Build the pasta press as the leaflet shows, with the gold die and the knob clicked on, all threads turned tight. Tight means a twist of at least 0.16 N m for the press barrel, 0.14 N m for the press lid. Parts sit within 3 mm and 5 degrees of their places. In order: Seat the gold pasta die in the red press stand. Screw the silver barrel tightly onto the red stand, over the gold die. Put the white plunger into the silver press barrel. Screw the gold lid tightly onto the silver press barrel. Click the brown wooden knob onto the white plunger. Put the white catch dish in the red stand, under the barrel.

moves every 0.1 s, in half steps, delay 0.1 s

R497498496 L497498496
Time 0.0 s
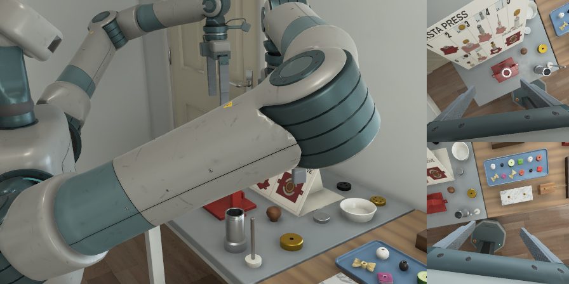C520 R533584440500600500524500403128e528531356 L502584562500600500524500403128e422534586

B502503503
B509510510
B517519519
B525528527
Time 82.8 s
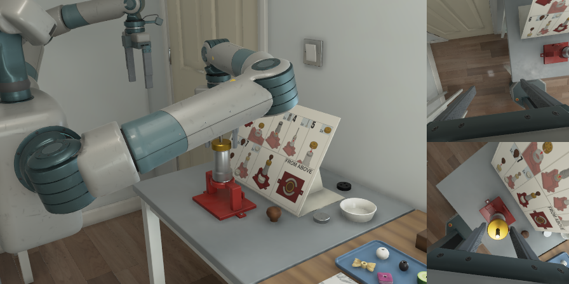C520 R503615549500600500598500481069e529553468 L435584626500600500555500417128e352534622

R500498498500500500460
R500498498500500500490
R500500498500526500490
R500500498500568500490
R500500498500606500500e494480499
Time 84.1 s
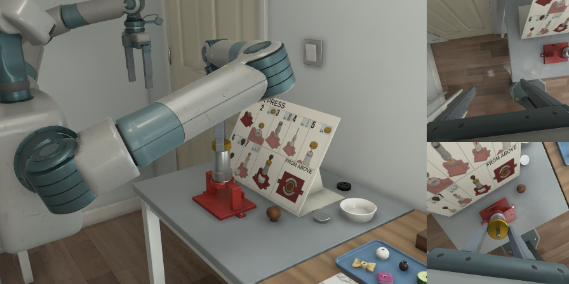C520 R503615549500600500490500400057e526544467 L435584626500600500555500417128e352534622

R501500496500632500500
R501500494500632500500
R501500494500632500500
R499500494500632500500e481464505
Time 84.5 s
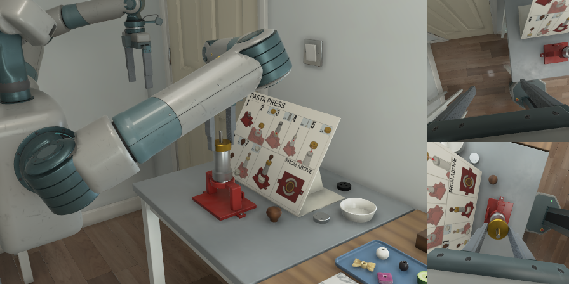C520 R503615550499600500415500448057e524538467 L435584626500600500555500417128e352534622

R499500494500630500500
R499500494498630500500
R499500494498630500500
R499500494498632500500e471460509
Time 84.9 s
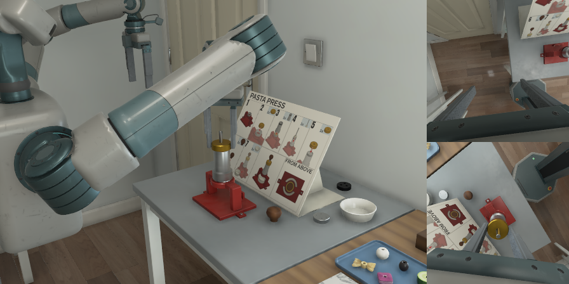C520 R503615550500600501404500527057e521531467 L436584626500600500555500417128e352534622

R499500494500632500500
R499500494500632500500
R497500494500630500500
R497500494500630500500e460458515
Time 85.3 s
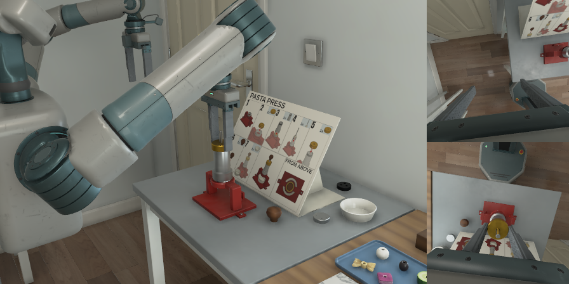C520 R503616550500600501455500589057e515523468 L435584626500600500555500417128e352534622

R497500494500630502500
R497500494500632500500
R497500496500632500500
R497500496500632500500
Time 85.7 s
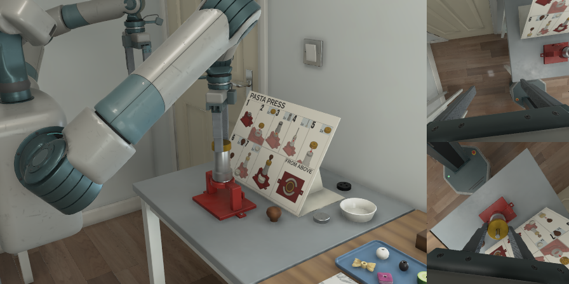C520 R503616549500600501534500594057e508515470 L436584626499600500555500417128e352534622

R497500496500630500500
R497500496500606500500
R499500496500562500500
hold
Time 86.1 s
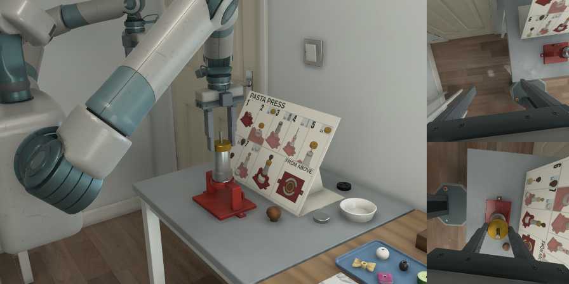C520 R503616549500600501591500542057e499508473 L435584626500600500555500417128e352534622

R499498496500506500500
hold
hold
hold
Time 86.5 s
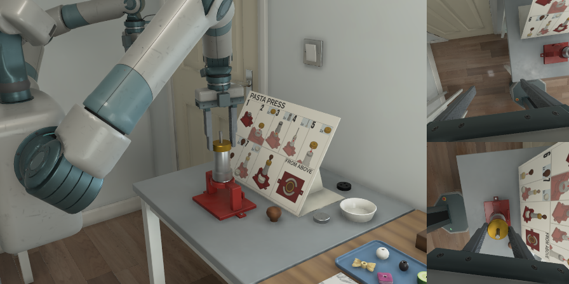C520 R503616549500600501595500532057e497507474 L436584626500600500555500417128e352534622

R500498498500500500511
hold
hold
hold
R497500496500474500500
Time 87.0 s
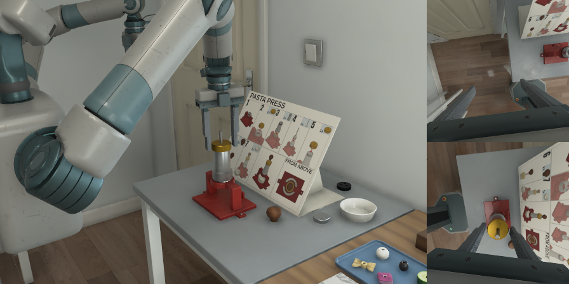C520 R503616549500600501595500532068e497507474 L435584626500600500555500417128e352534622

R497500496500432500500
R499500496500394500500
R501498496500376500500
R502498498500372500500e549544488
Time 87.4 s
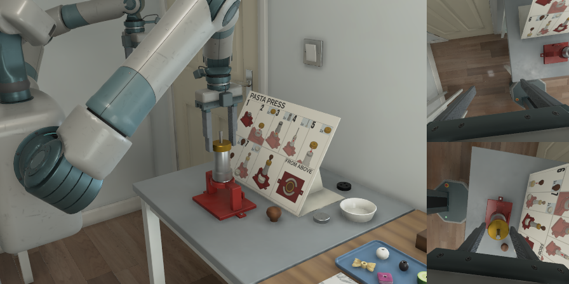C520 R503616549500600500579500562068e502510472 L435584626500600500555500417128e352534622

R500498498500370500500
R498498498500370500500
R498498498502370500500
R500498498502370500500
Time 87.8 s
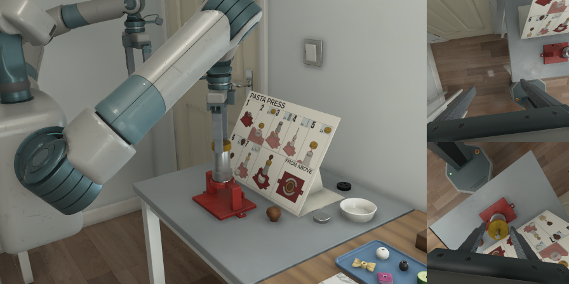C520 R503616549500600500509500600068e510518470 L435584626500600500555500417128e352534622

R499498496502370500500
R499500496500370500500e532546499
R499500496500370500500
R500498498500370500500
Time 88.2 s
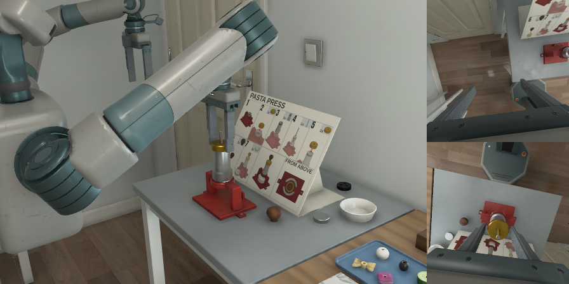C520 R503616549500600500434500575068e518526468 L436584626500600500555500417128e352534622

R500498498500370500500
R500498498500370500500e521540503
R499498496500370500500
R499498496502370500500
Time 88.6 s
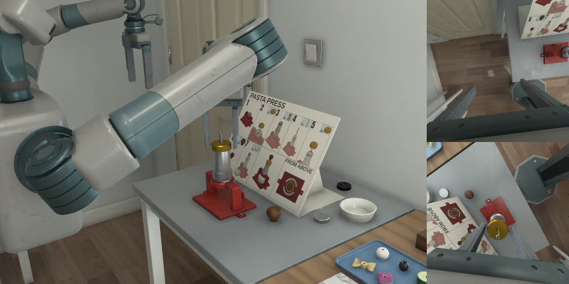C520 R503616549500600500400500503068e522534467 L436584626500600500555500417128e352534622

R499500496500370500500
R499500496500370500500e513536504
R500500498500370500500
R500498498500370500500
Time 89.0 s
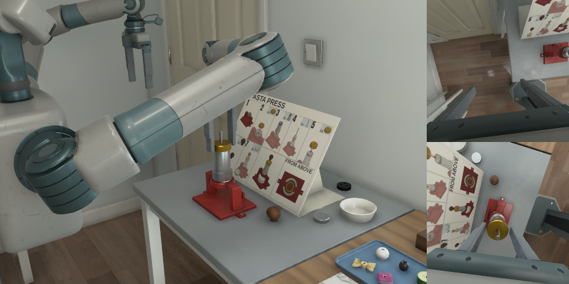C520 R503616549500600500430500429068e525540467 L436584626500600500555500417128e352534622

R500498498500370500500
R499498496500372500500e509528505
R499498496500370500500
R497498496500370500500
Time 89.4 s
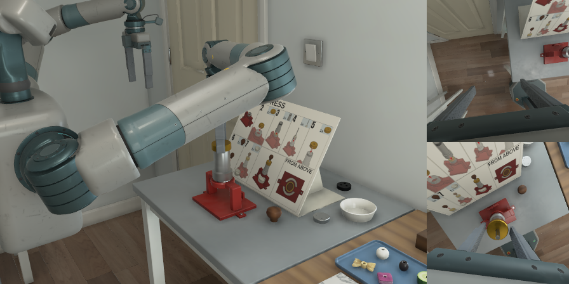C520 R503616549500600500503500400068e527546467 L436584626500600500555500417128e352534622

R499500496500370500500
R500498498500370500500e505526505
R500498498500370500500
R500498498500394500500
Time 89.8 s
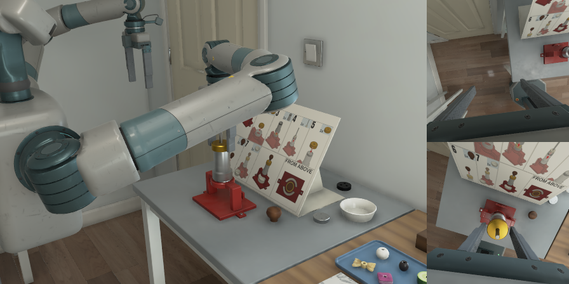C520 R503616549500600500568500427068e529551468 L435584626500600500555500417128e352534622

R498498498500438500500
hold
hold
R499498496502500500460
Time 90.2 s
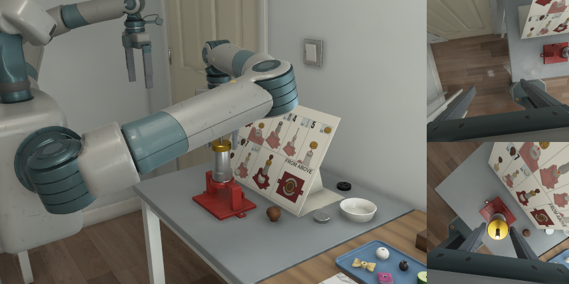C520 R503616549500600500597500476068e529554468 L436584626500600500555500417128e352534622

R499498496502500500460
R501498496500500500460
R499498496500500500490
R499498496500524500490
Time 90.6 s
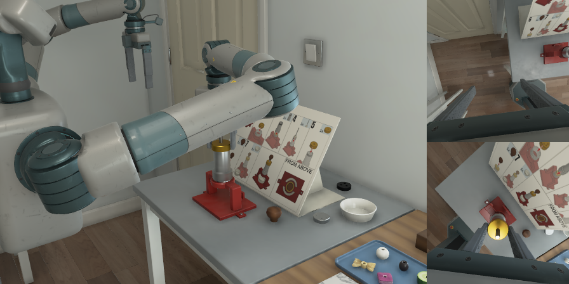C520 R503616549500600500597500476057e529554468 L435584626500600500555500417128e352534622

R499498496500568500490
R499498496500606500500e494478501
R499498496500626500500
R499498496500630500500
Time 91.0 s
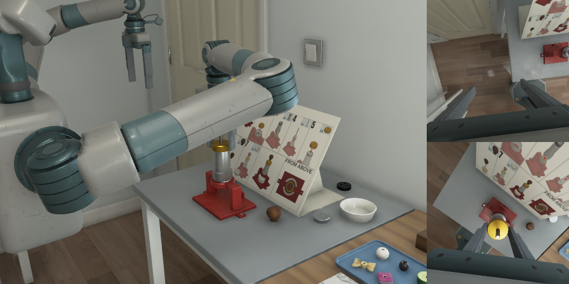C520 R503616549500600500583500445057e529552468 L435584626500600500555500417128e352534622

R499498496500632500500
R499498496500632500500e490474502
R499498496500632500500
R499498496500632500500
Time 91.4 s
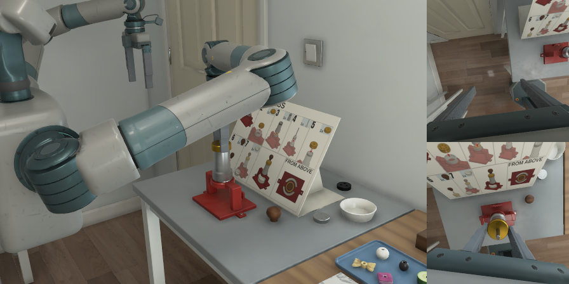C520 R503616549500600500516500401057e528547468 L435584626500600500555500417128e352534622

R499498496500632500500e488470500
R499498496500630500500
R499498496500630500500
R499498494500630500500e484468503
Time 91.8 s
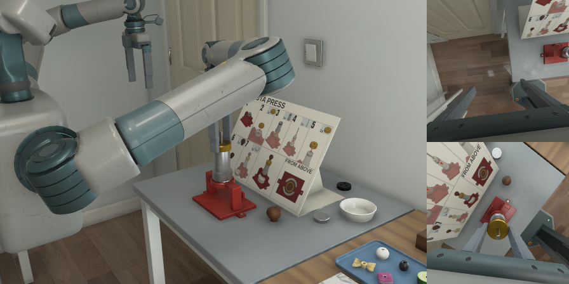C520 R503616550500600500439500421057e526541467 L435584626500600500555500417128e352534622

R499498494500632500500
R499498494500632500500
R499498494500632500500e479464506
R499498494500632502500
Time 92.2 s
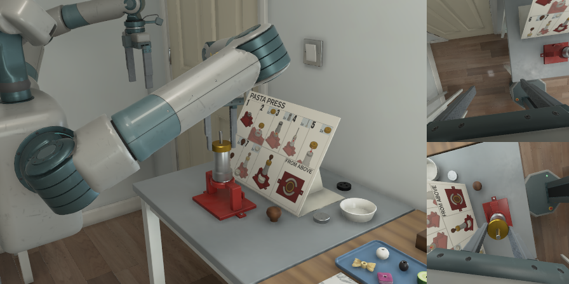C520 R503616550500600500400500491057e523535467 L435585626500600500555500417128e352534622

R499498494500632502500
R499498494500630502500e473460509
R499498494500630502500
R499498494500630502500
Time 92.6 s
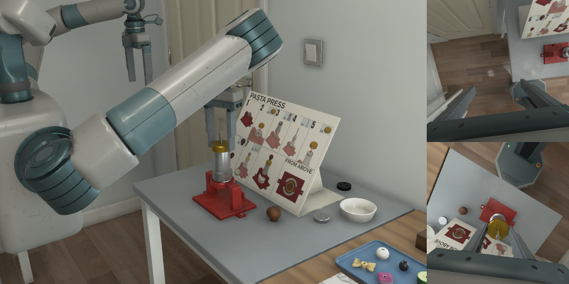C520 R503616550500600501426500567057e519528467 L435584626500600500555500417128e352534622

R499498496500632500500
R499498496500632500500
R497498496500632500500
R499498496500632500500e453456520
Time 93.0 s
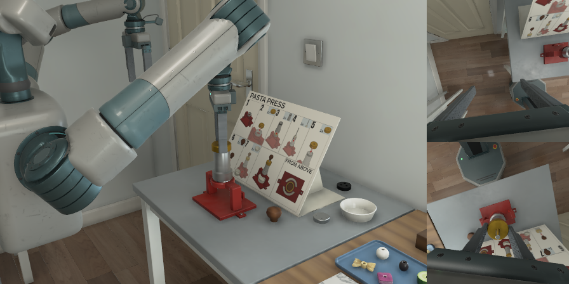C520 R503616549500600500499500600057e513520469 L435584626500600500555500417128e352534622

R499498496500632500500
R499498496500630500500
R499498496500630500500
R499498496500606500500
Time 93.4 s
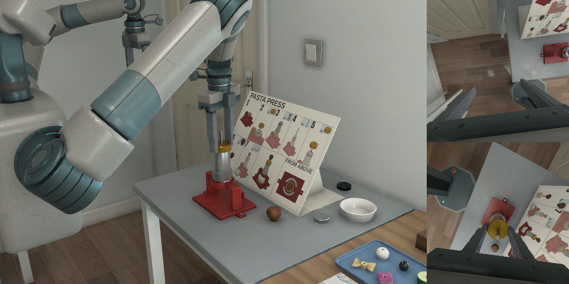C520 R503617549500600500565500576057e504512472 L435584626499600500555500417128e352534622

R499498496500564500500
hold
hold
hold
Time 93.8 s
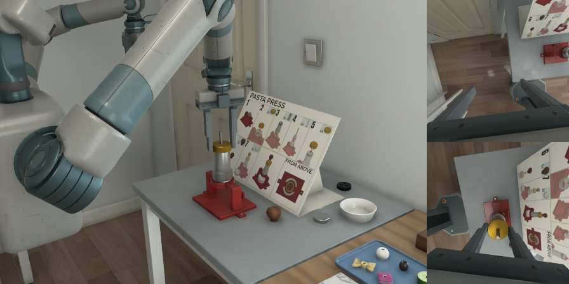C520 R503617549500600501596500527057e498507474 L435584626500600500555500417128e352534622

R499498496498500500511
hold
hold
hold
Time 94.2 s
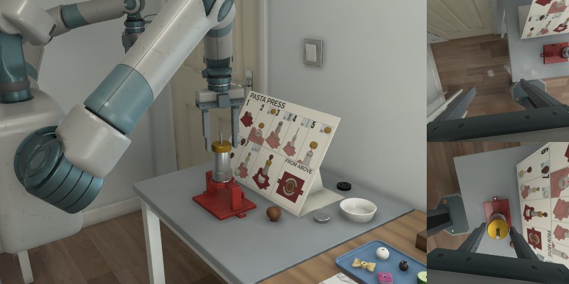C520 R503617549500600500596500527068e498508474 L435584626500600500555500417128e352534622

R500498498502492500500
R500498498502454500500
R499498496500412500500
R499500496500382500500
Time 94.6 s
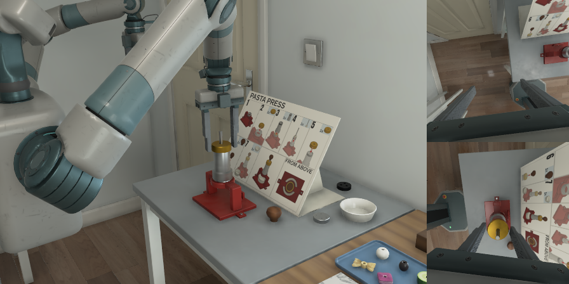C520 R503616549500600500593500535068e499508474 L435584626500600500555500417128e352534622

R499500496500374500500
R500498498502372500500
R500498498502370500500
R500498498500370500500
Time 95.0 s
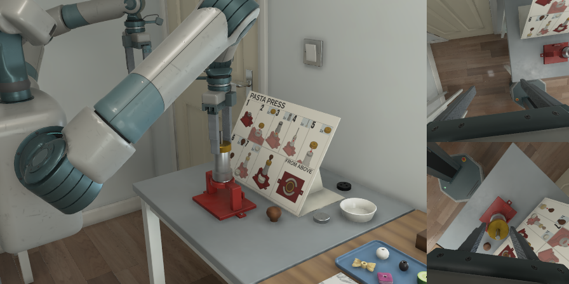C520 R503617549500600500534500594068e508516470 L436584626500600500555500417128e352534622

R499498496500370500500
R499498496500372500500e532544497
R499498496502372500500
R499498496502372500500
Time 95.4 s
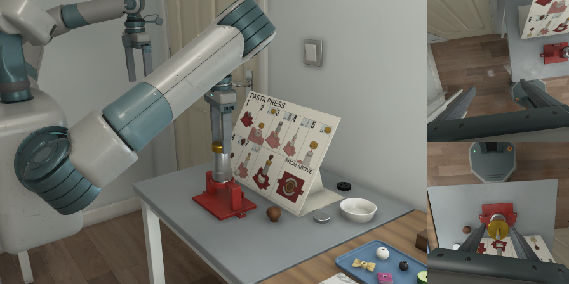C520 R503617549500600500455500589068e516524468 L436584626500600500555500417128e352534622

R498498498500370500500
R500500498500370500500
R500500498500370500500e521540503
R499500496500372500500
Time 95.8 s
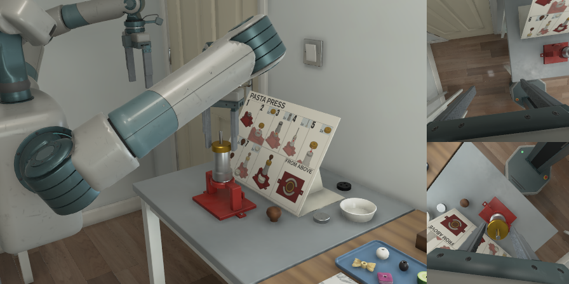C520 R503616549500600500408500538068e521532467 L436584626500600500555500417128e352534622

R499498496500372500500
R497498496500372500500
R500498498500370500500e515536504
R500498498500370500500
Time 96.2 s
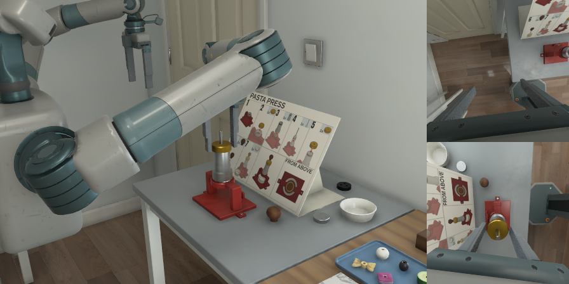C520 R503617549500600500413500451068e524538467 L435584626500600500555500417128e352534622

R500498498500370500500
R499500496500370500500
R499498496500370500500e509532505
R499498496500372500500
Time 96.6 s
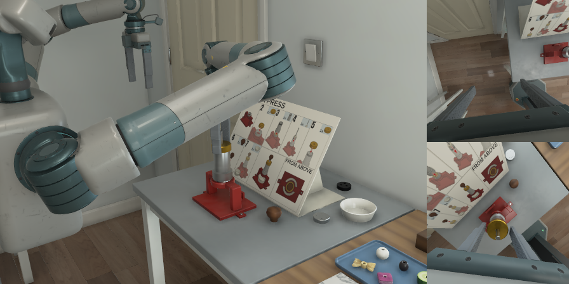C520 R503617549500600500467500406068e527544468 L435584626500600500555500417128e352534622

R499498496500372500500
R500498498500370500500e507528505
R500500498500370500500
R500498498500370500500
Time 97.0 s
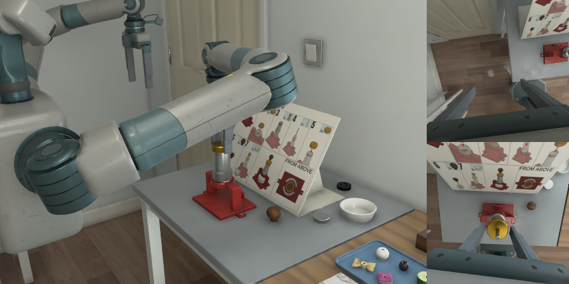C520 R503616549500600500554500416068e528550468 L436584626500600500555500417128e352534622

R499498496500378500500
R500498498500416500500
hold
R498498498500488500500
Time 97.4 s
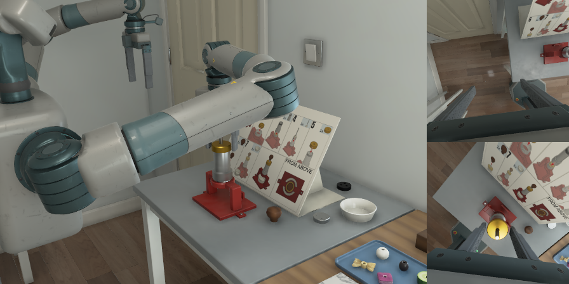C520 R503617549500600500593500464068e529554468 L436584626500600500555500417128e352534622

R497498496500498500460
R499498496500500500460
R499498496500500500460
R499498496500500500490
R499498496500508500490
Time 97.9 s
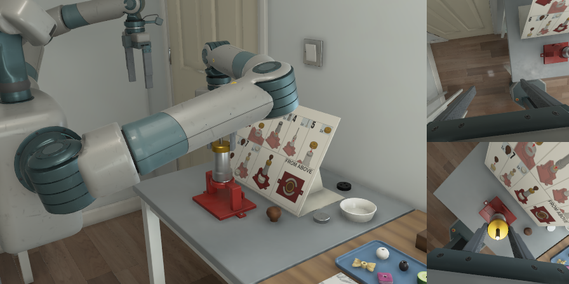C520 R503617549500600500595500469057e529554468 L435584626500600500555500417128e352534622

R499498496500542500490e496486501
R499498496500580500500
R499498496500604500500
R499498496500614500500
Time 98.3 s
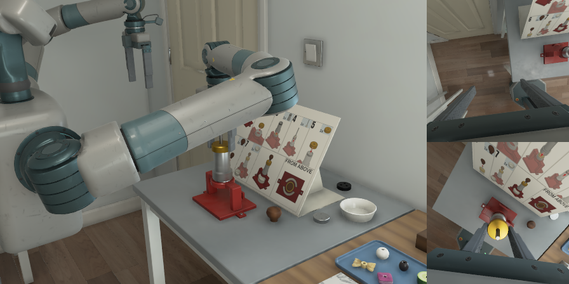C520 R503617549500600500581500441057e529552468 L435584626500600500555500417128e352534622

R499498496500616500500
R499498496500616500500e492478501
R499498496500616500500
R501498496500614500500
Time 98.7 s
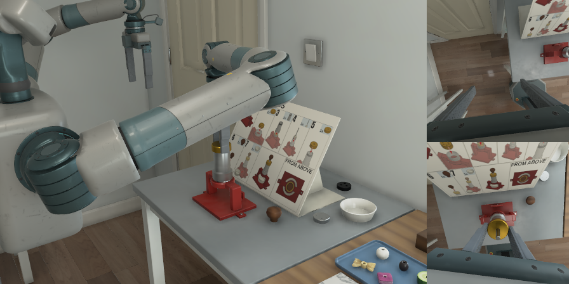C520 R503617549500600500522500402057e528549468 L435584626500600500555500417128e352534622

R501498496500604500500
R501498496500594500500
R501498496500580500500e492480503
R501498496500568500500
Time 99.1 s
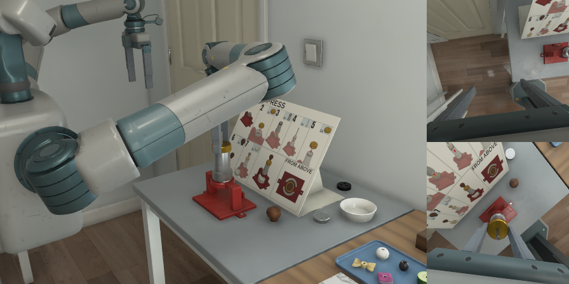C520 R503617550500600500460500408057e527545467 L435584626500600500555500417128e352534622

R499498496500558500500
R499498494500550500500
R499498496500536500500
hold
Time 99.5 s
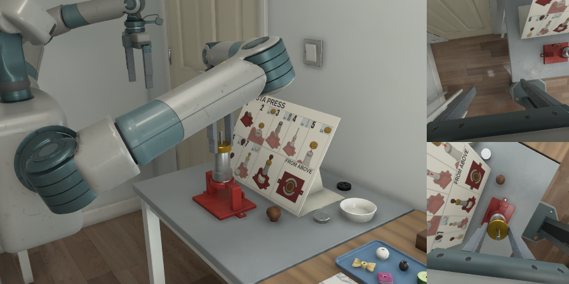C520 R503617549500600500431500427058e526542467 L436584626499600500555500417128e352534622

hold
hold
R499498496500504500515
hold
hold
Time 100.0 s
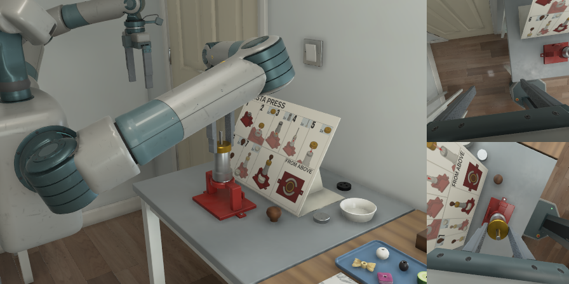C520 R503617549500600500429500429059e526542467 L435584626500600500555500417128e352534622

hold
R500496498500502500496
R500478498
R499462496500500500500
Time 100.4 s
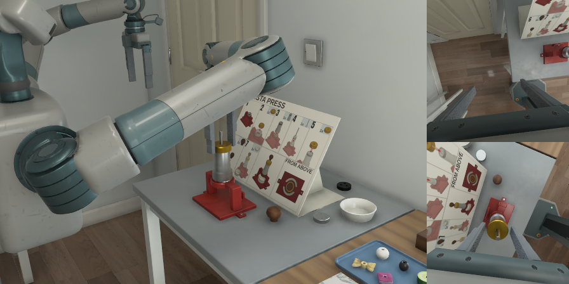C520 R503617549500600500428500430068e526541467 L436584626500600500555500417128e352534622

R505458491500496500500
R512466486500494500500
R521480480500490500500
R528490475500488500500
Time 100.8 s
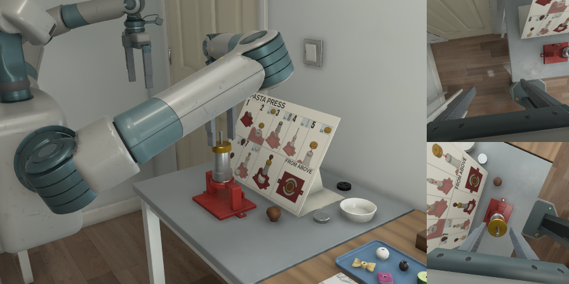C520 R504611548500600500429500429068e525539466 L435584626500600500555500417128e352534622

R537504465500486500500
R544512460500484500500
R549522457500482500500e522520460
R549530457500480500500
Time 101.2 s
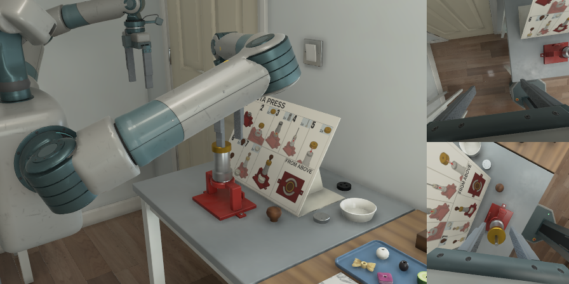C520 R511611543500600500435500424068e528540460 L436584626500600500555500417128e352534622

R548542459500478500500
R550554461500476500500
R556572458500472500500
R561584455500468498500
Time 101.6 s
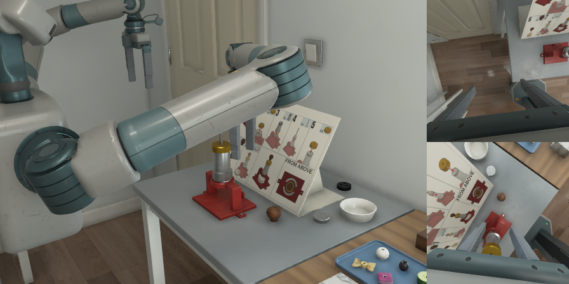C520 R520618536499600500446500416068e533546452 L435584626500600500555500417128e352534622

R565590450502466498500
R564588448502466500500e523558454
R555578454500470500500
R544568462500476500500
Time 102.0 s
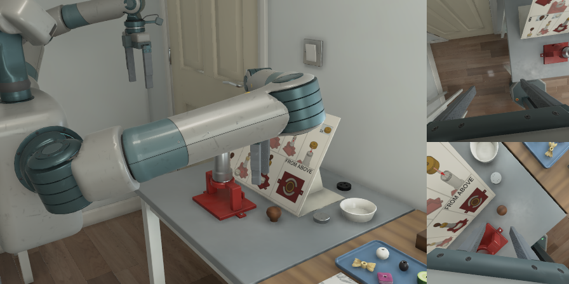C520 R531634528500600500465500406068e537557443 L436584626500600500555500417128e352534622

R530556477500480498500
R517548483500484498500
R509528490
hold
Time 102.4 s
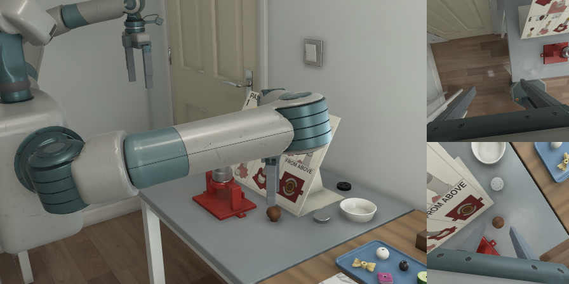C520 R537644524500600500477500403068e539563439 L436584626500600500555500417128e352534622

hold
hold
R500514498
R500530498
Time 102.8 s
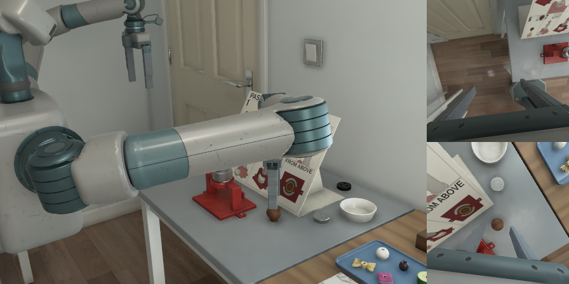C520 R538647523500600500480500402068e539564439 L435584626500600500555500417128e352534622

R498544498
R498546498
R498540498
R500532498
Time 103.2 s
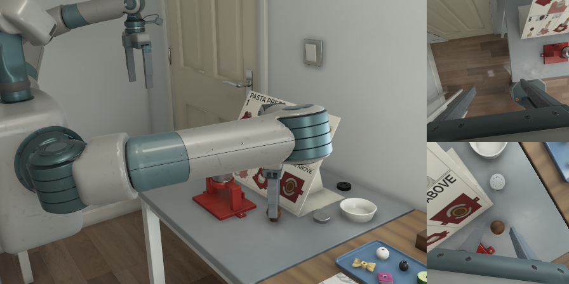C520 R538655523500600500480500402068e540568440 L436584626500600500555500417128e352534622

hold
R500508498
R500500498
hold
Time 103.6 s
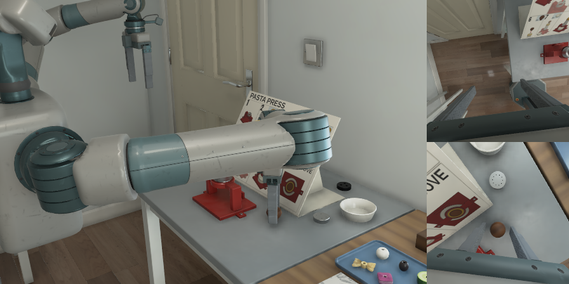C520 R538658523500600500480500402068e540571440 L436584626500600500555500417128e352534622

hold
R499498496502500502460
R500498498502500502460
R500498498500500500460
R500498498500500500490
